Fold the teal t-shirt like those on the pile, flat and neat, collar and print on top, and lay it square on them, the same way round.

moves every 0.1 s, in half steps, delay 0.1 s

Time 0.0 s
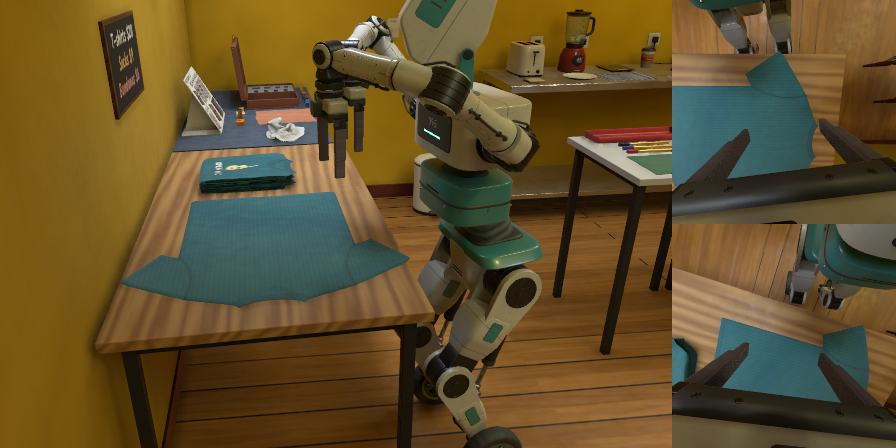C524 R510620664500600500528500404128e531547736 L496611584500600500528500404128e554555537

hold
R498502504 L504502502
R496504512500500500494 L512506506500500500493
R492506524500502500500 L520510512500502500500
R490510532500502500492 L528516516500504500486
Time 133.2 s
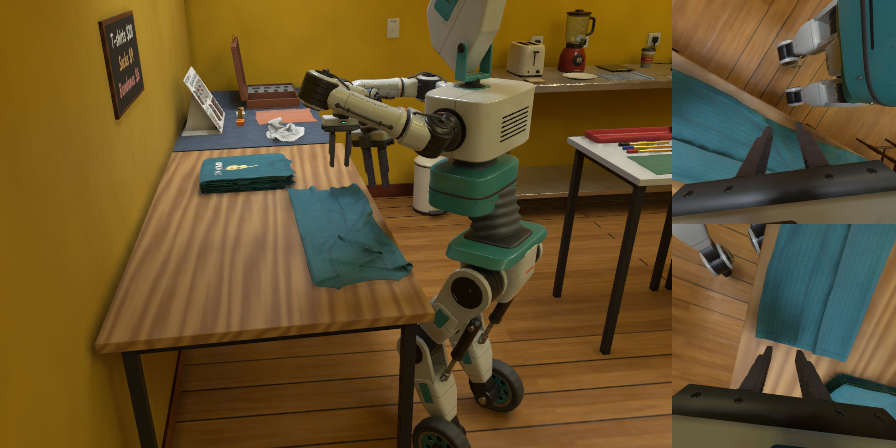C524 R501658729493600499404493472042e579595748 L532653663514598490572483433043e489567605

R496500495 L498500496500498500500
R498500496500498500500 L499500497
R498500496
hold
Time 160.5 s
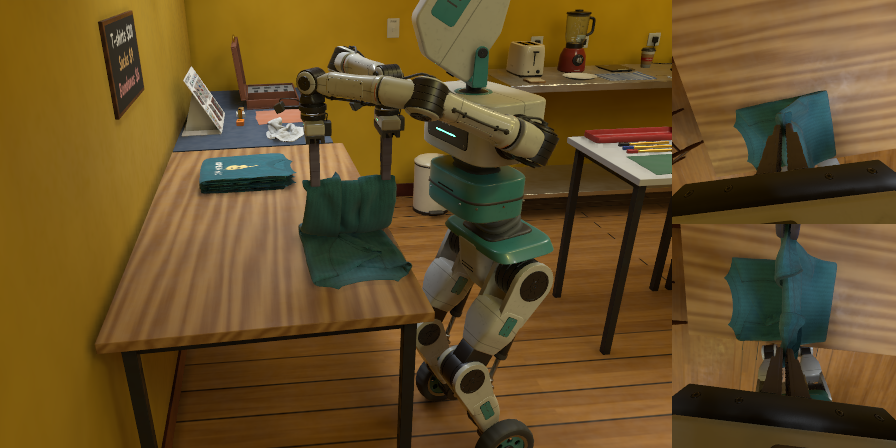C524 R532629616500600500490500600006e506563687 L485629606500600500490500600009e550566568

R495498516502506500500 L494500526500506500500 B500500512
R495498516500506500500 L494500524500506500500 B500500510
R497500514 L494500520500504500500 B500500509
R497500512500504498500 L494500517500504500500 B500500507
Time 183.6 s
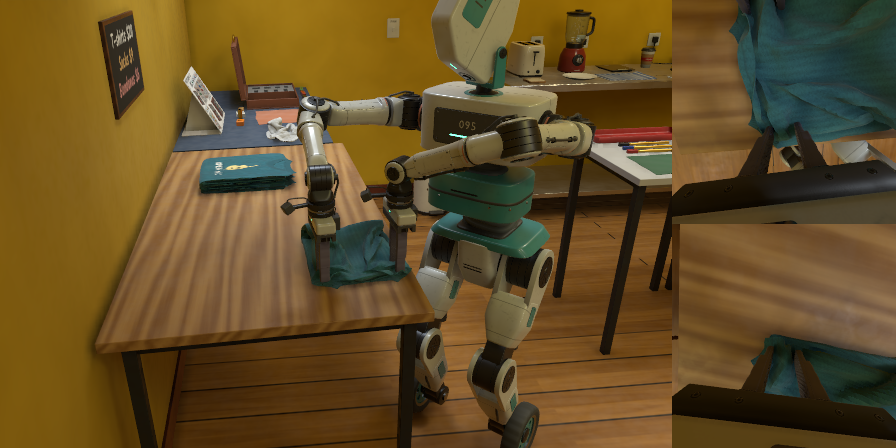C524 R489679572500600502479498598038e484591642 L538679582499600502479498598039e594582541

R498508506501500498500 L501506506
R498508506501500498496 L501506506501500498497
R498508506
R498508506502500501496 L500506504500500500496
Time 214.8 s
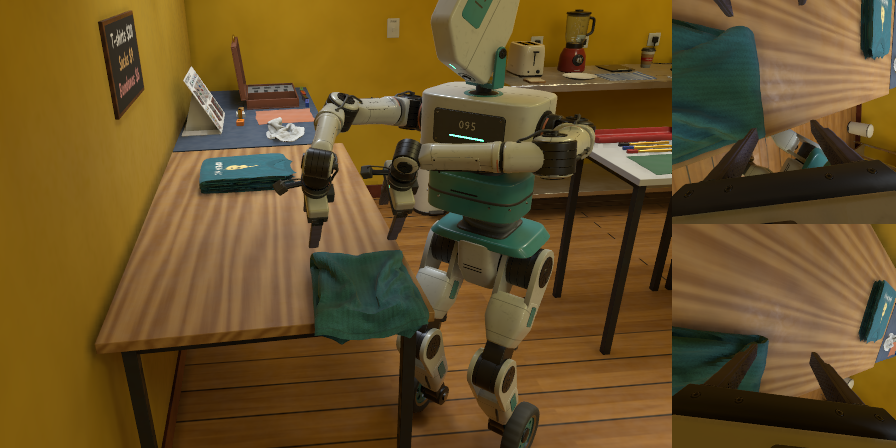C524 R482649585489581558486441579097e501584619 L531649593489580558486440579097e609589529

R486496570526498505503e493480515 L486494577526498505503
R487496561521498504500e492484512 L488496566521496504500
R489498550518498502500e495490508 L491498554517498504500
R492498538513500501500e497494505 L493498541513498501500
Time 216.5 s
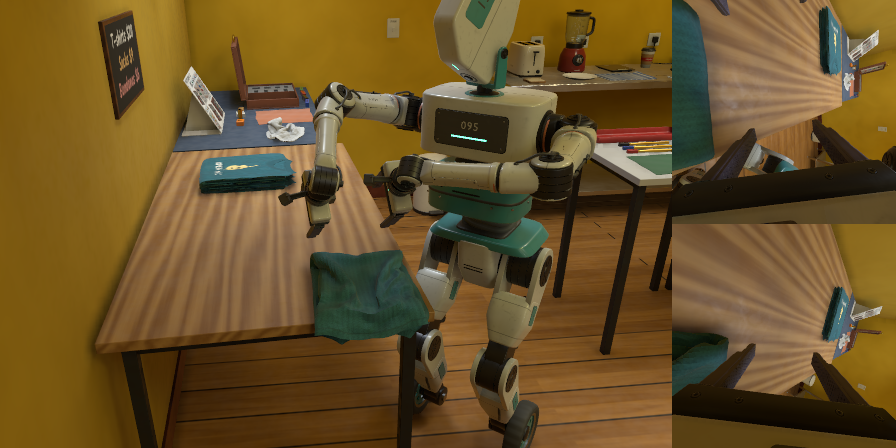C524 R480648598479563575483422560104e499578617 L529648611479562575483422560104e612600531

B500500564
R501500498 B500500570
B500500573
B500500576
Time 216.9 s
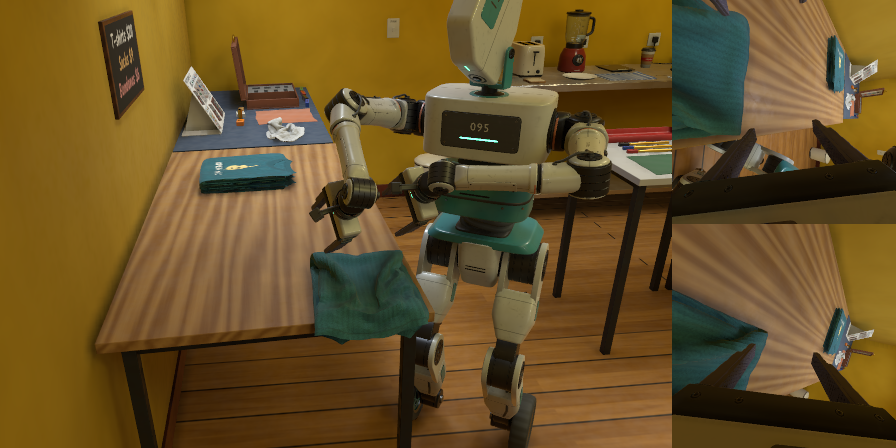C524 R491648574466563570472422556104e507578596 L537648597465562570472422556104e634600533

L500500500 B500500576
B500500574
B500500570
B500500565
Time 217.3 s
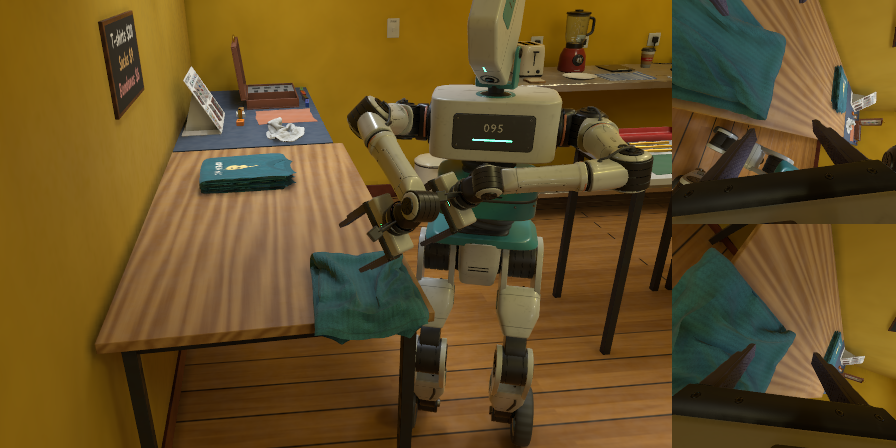C524 R511648549450563560460422548104e521578574 L550648581450562560460422548104e658600542

B500500557
B500500547
R498500501 B500500537
L498500501 B500500526
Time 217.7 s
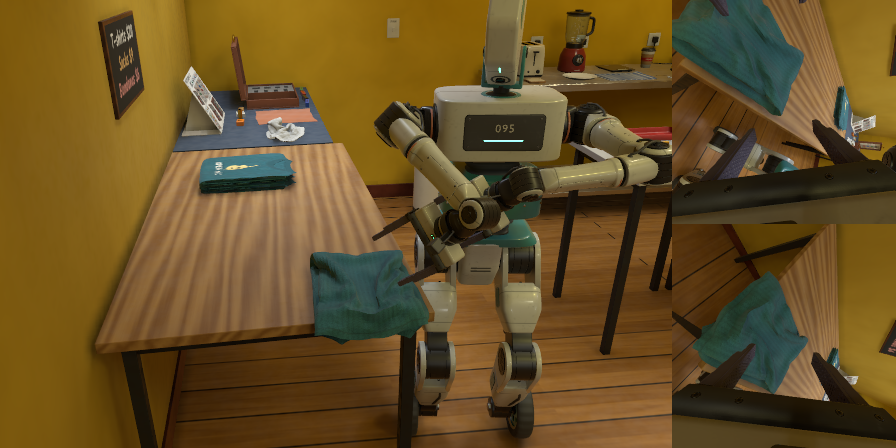C524 R529648533441563550452422540104e534578560 L562648572440562550452422540104e676600552

R498500501 B500500514
R496500501 L498500501 B504500508
B514500516
B528501533
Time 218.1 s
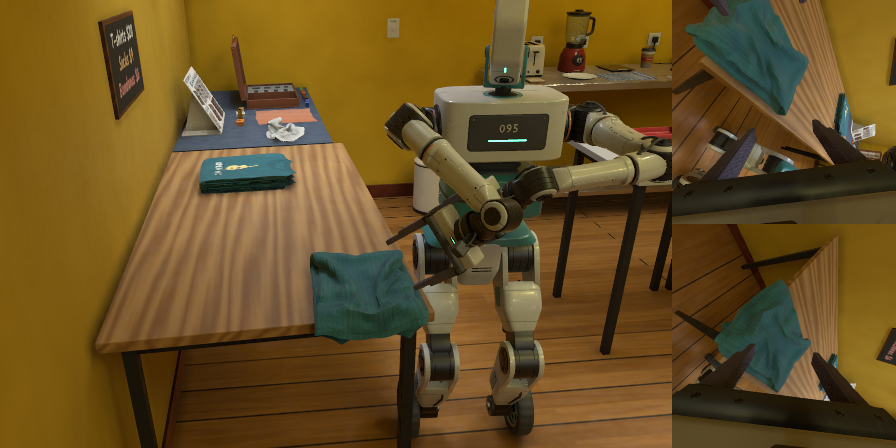C524 R535648529438563547450422538104e539578555 L566648569437562547450422537104e681600556

R505502495 B541502550
B549503560
B552503563
R502500500 L502500500 B550503561
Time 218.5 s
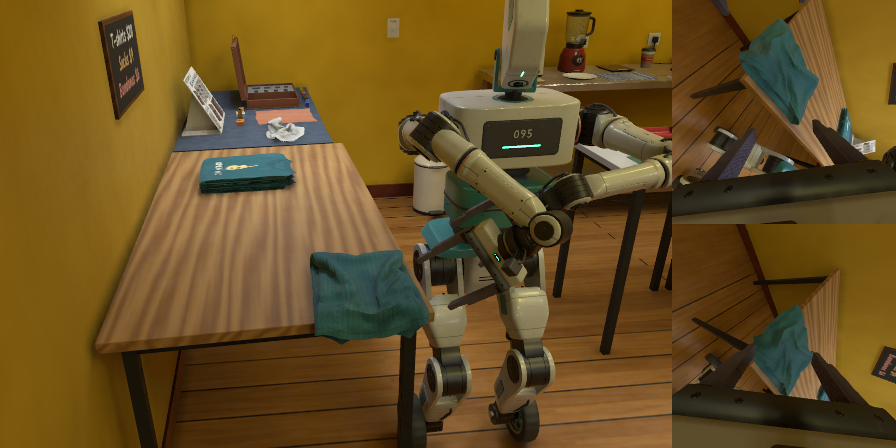C524 R553648504432563538445422530104e553578531 L577648548432562538445422530104e693600550

B543502553
B532501540
R496498504 L496498504 B518500523
B508500507
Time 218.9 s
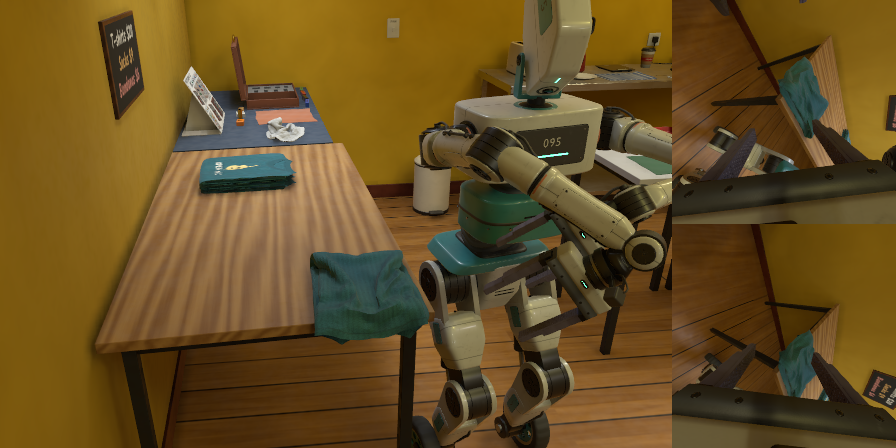C524 R578649477427562527441422521104e574578504 L596648525426562527442422521104e709600546

B510500497
R498500500 B523500493
B538500492
B550500491
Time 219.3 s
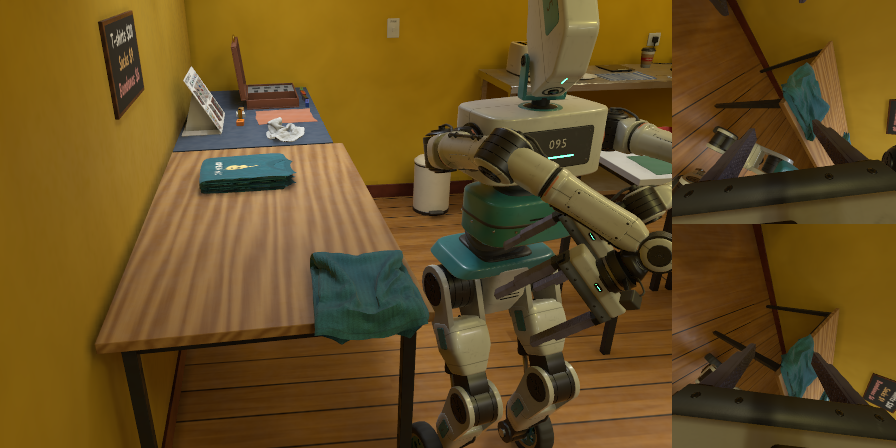C524 R580648474427563526441422521104e576578498 L597647522426562526441422521104e711600541

B557500490
B560499489
B560499489
B557499489
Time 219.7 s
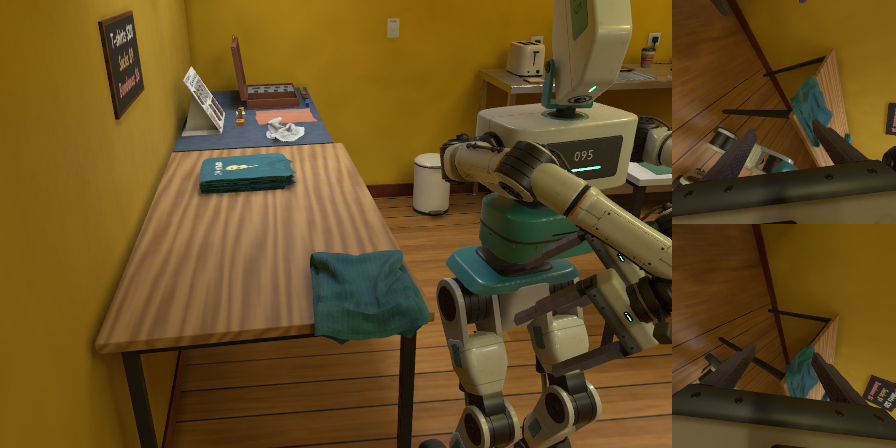C524 R584648450428563528441422523104e580578477 L602648497427562528442422522104e717600515

R500500502500500502500 B551500490
B541500492
B529500495
R498498502 B515500497
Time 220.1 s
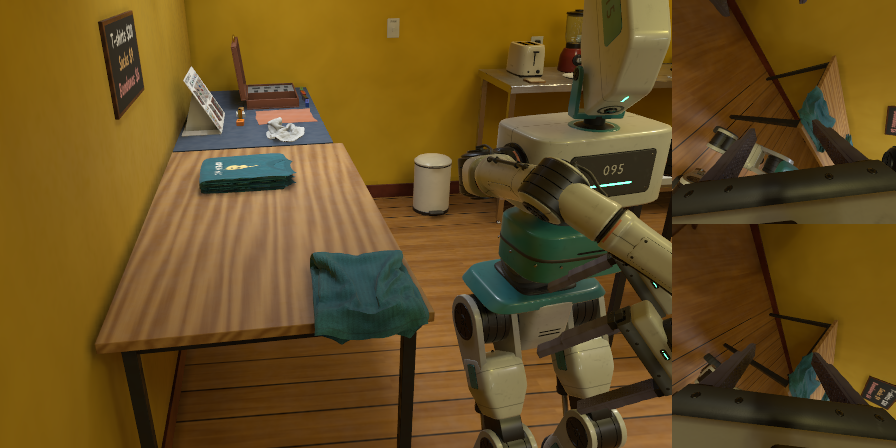C524 R586649431428562531443422524104e583578457 L606648478428562530443422524104e721600491

B504500497
B499500492
B500500482
B502500472
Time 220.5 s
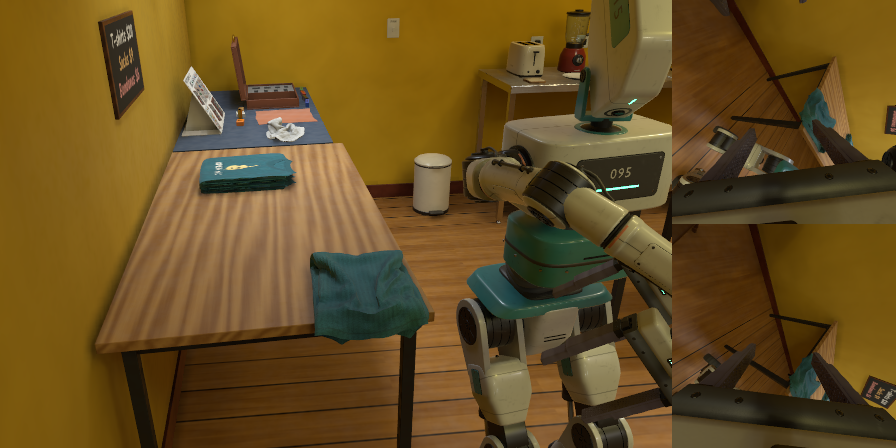C524 R585648427428562532443422525104e583578453 L606648473428562532443422525104e721600486

B504500463
R498500500 L498500500 B505500455
B505500447
R498500500 L498500500 B505499441
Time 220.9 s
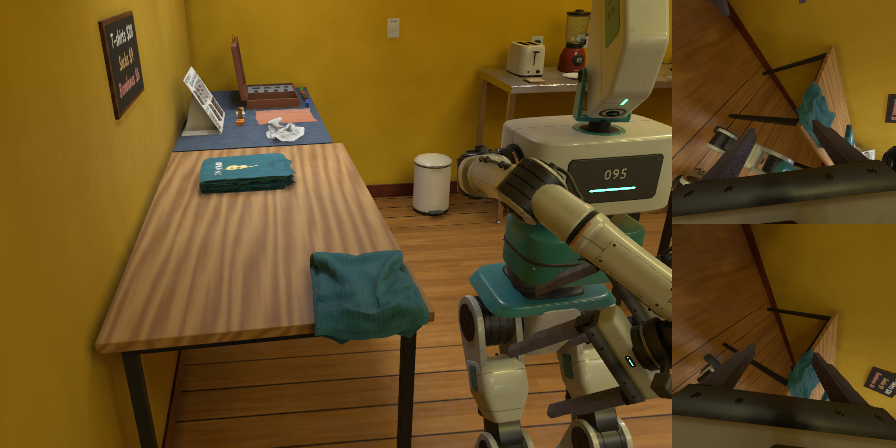C524 R571648431432562539446422531104e572578458 L597648475432562539446422531104e713600475

B506499435
B506500429
B506500425
B507500422
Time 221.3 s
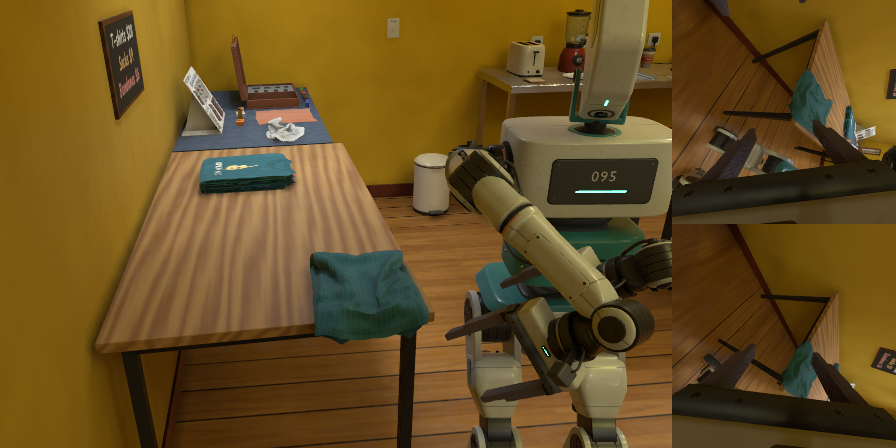C524 R548648443441562552453422541104e554578469 L582648481441562552453422541104e696600458

R499500503 B507499420
B507499419
B507499420
B507500422
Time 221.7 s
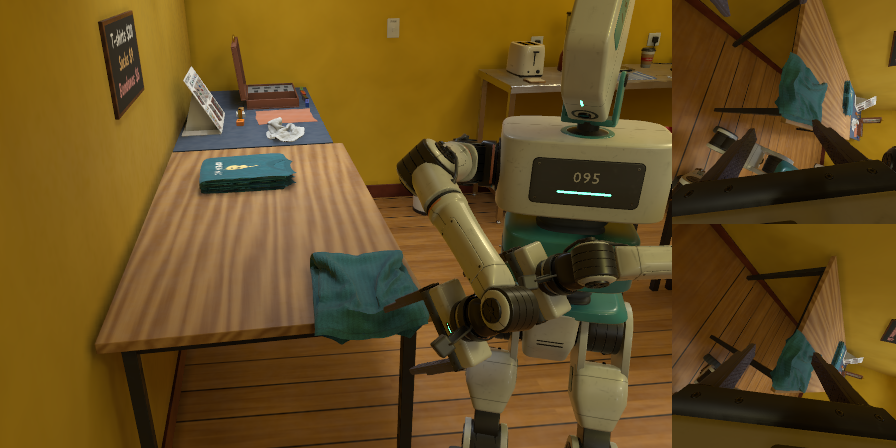C524 R524648463456562564465422551104e536578487 L566648492456562564464422551104e671600442

L500500500 B506500425
B506500428
B506499433
B505499439
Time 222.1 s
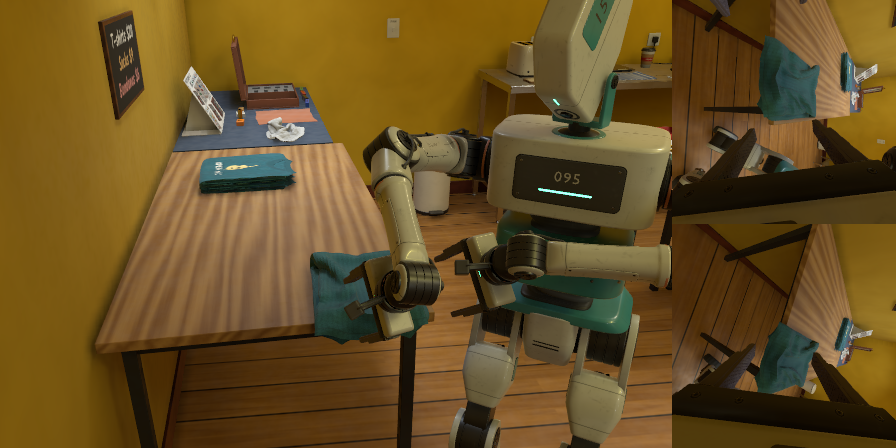C524 R506648488472562573477422558104e523578508 L553648506472562573477422558104e644600433

R500500497 B504500446
B504500453
B504500461
R501500498 B503500470
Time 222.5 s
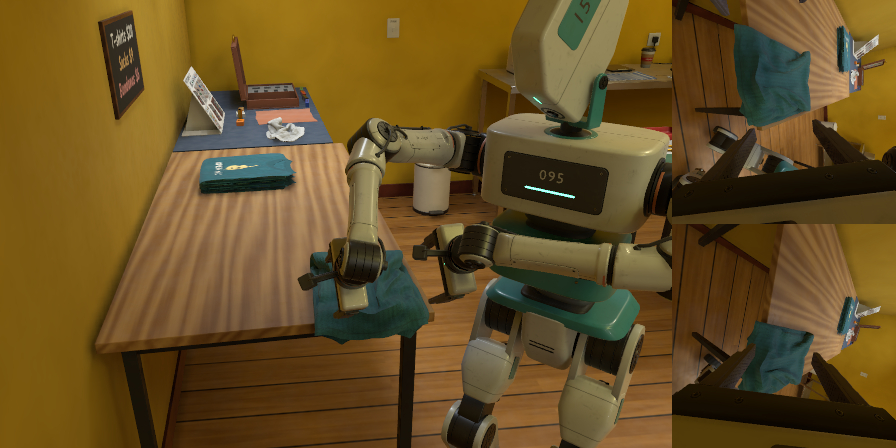C524 R496648508485562577488422561104e517578525 L546648518484562577487422561104e623600431

L501500498 B502500479
B501500488
R501500498 L501500498
hold
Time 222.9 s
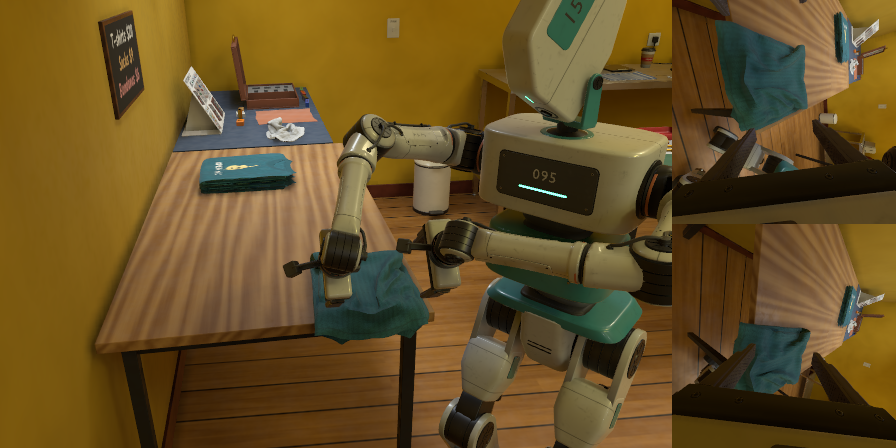C524 R494648516490562578492422562104e516578532 L544648522490562577492422562104e615600431

hold
hold
hold
R501506498 L501506498
R500510496500500500503 L501512498500500500503
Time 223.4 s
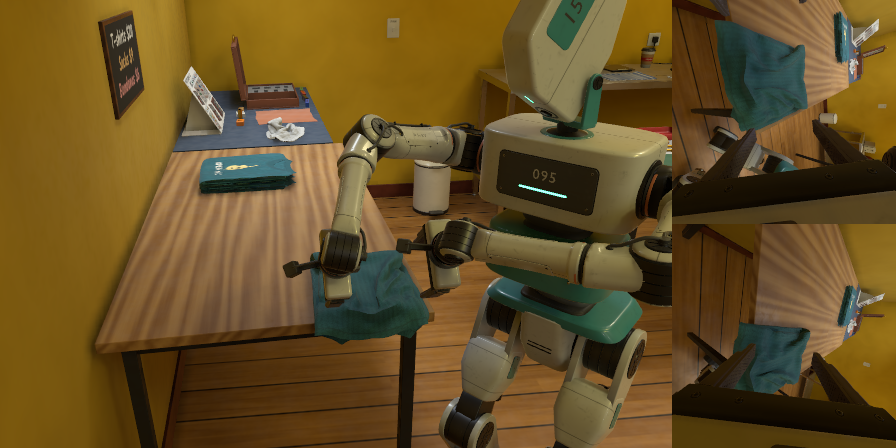C524 R494648516490562578492422562104e516578532 L544648522490562578492422562104e615600431

R498518495 L500518496
R498526495500500500506 L500524496500500500507
R499532493 L500532496
R499534493500498500503 L500536496
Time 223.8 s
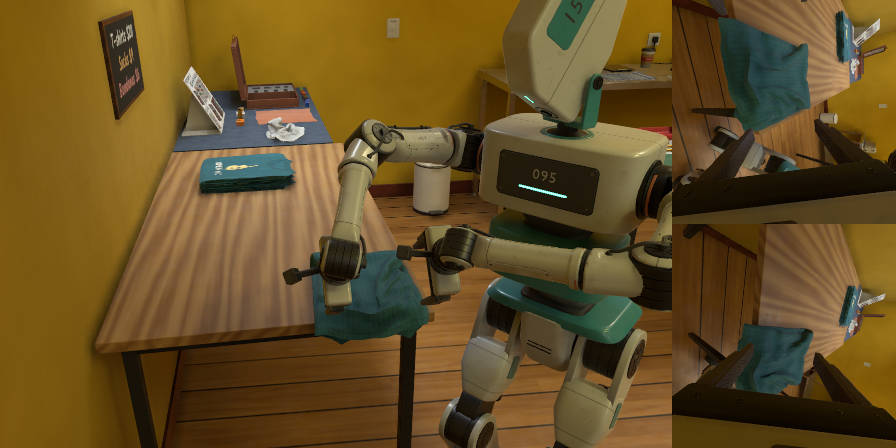C524 R494652515490562578492422562110e516581530 L544651522490562578492422562111e615602430

R498538495 L500538496
R497538496 L502538496502498501505
R499538497 L501540498
R499538497502498501504 L500538500
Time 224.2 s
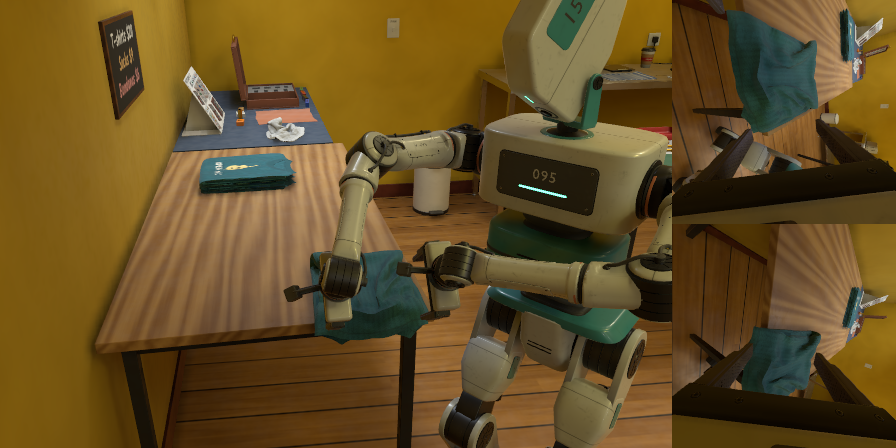C524 R493660514489562578491422561113e517587527 L545660521489562578491421561116e616607431

R498538499 L499538502
R499538502 L499540502
R500538504 L501540503
R500538504 L500538504500500500504
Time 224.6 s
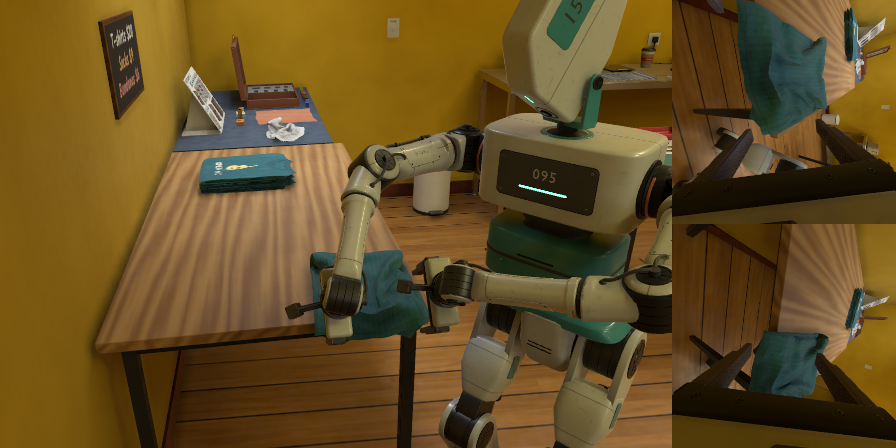C524 R493669513489561578491421560117e518593525 L544668521489561578491421561116e616612432

R499538506 L498538508
R498538508500500500503 L499540511
R499536511 L500536509
R500528509 L498528508
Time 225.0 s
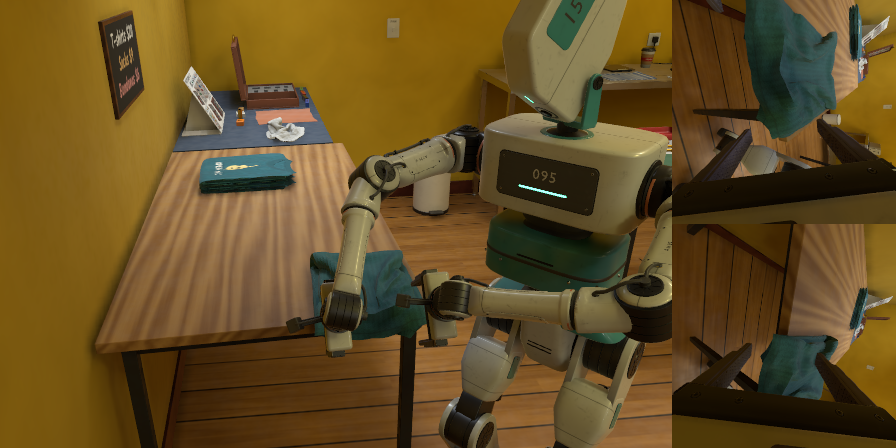C524 R493676515489561578491421561117e518598525 L544676522489561578491421561120e615617434

R499520506 L499520506
R497514505 L500516504
R498508504
hold
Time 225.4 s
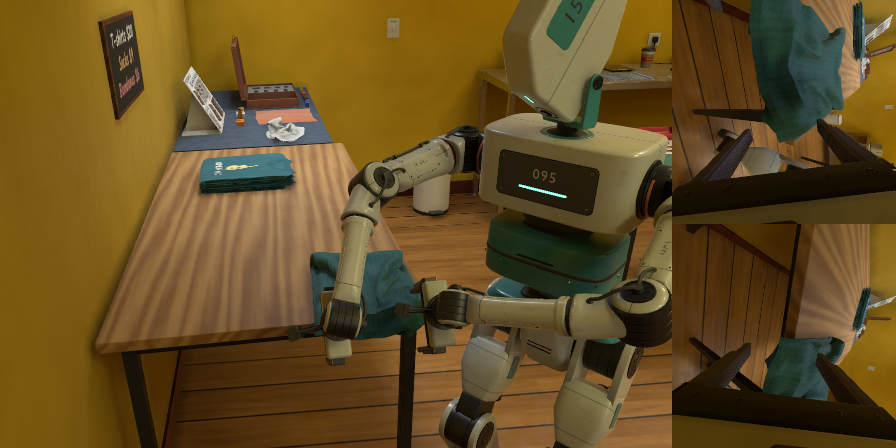C524 R493682516489561578491421561120e518601525 L544682524489561578491421561120e615621435

hold
R501500503 L498502504
R501502507498500499504 L498504508500500500504
R500506513 L499504515
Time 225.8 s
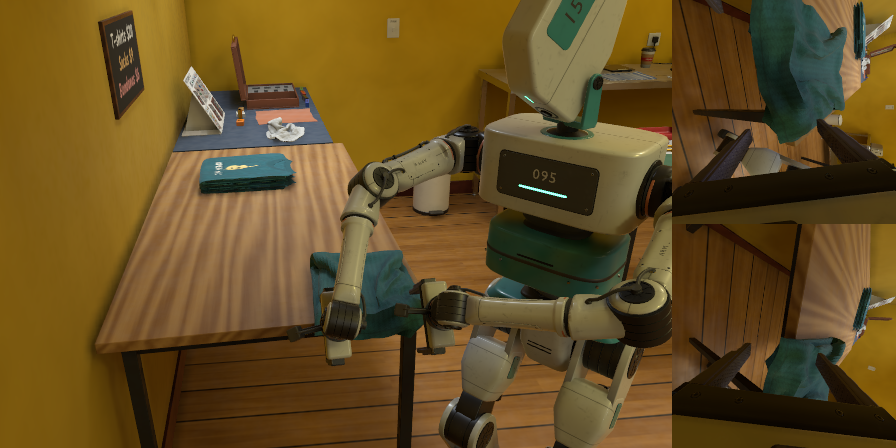C524 R493682517489561578491421561120e518601526 L544682524489561578491421561120e614621436

R498506517500500500506 L498504520500500500506
R498506521 L498504521
R498504521 L496504520500498500500
R498502521 L495504522
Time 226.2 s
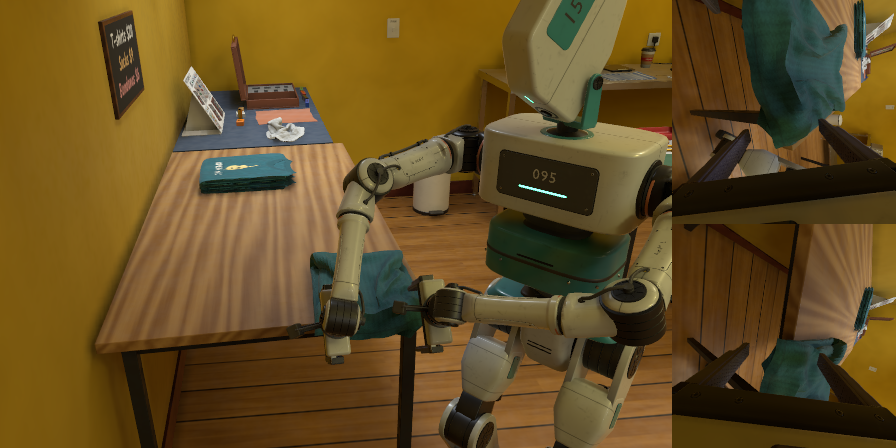C524 R493684521489562578491421561126e515600528 L543683529489561578491421561126e613621437

R497500523 L497502523
R496500525 L497500523
R495498527 L498498524
R496496525 L498496524
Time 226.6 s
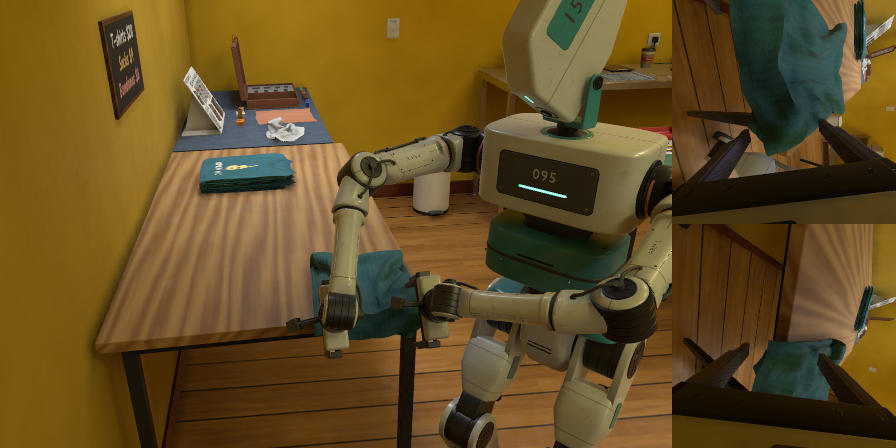C524 R492684526489562578491421561126e512598532 L543684534488561578491421561126e610622440

R497496523 L497496519
R499496515 L498494512
R500494509498500499495 L498494508500500500495
R499490502 L499490502
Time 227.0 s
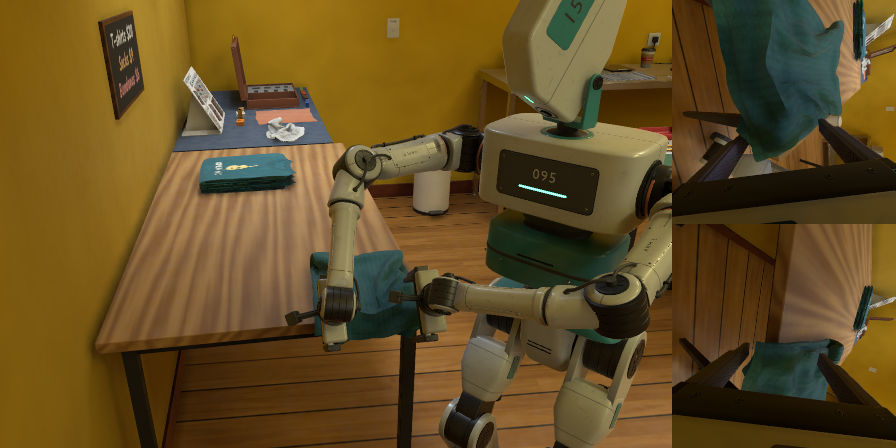C524 R491683531489562578491421561126e510595536 L542683537488561578491421561126e608621441

R500486500500502500488 L500488500500500500488
R501486498 L501484498
R502484496500500500493 L500484496500500500481
R500484496 L500484496
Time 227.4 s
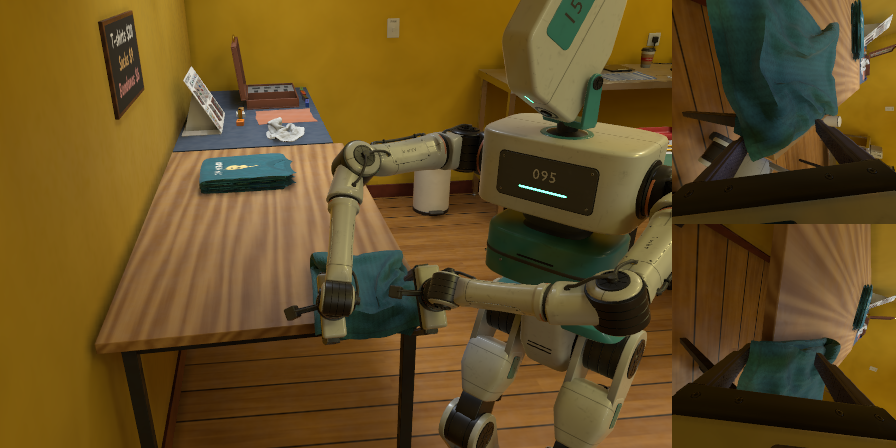C524 R491680531489562578491422561107e509593537 L542680537488562578491421561107e608619441

R500486496500500500492 L500486496500500500492
R500488496 L500488496
R501488494500500500491 L501488494500500500491
R501490494 L501490494
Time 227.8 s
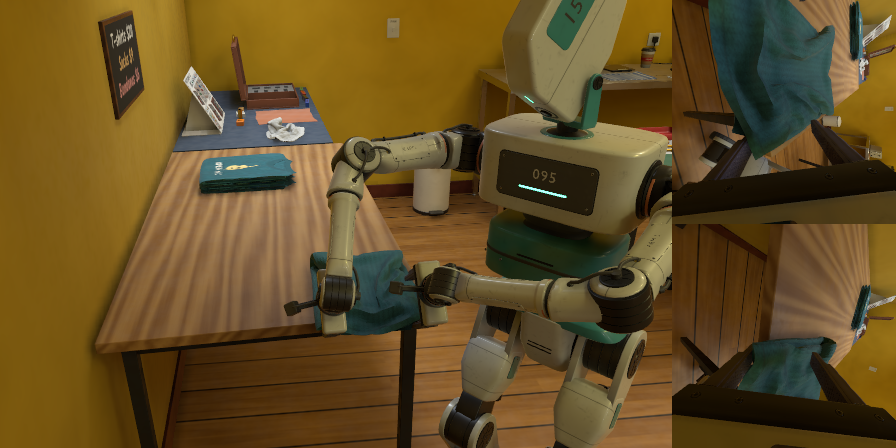C524 R491677529489562577491422562090e509591537 L542677536488562578491421561090e608617440

R501492494500500500489 L501490494500500500490
R501492494 L501492494
R501492494502500501492 L501492494500500500491
R501492494 L501494494
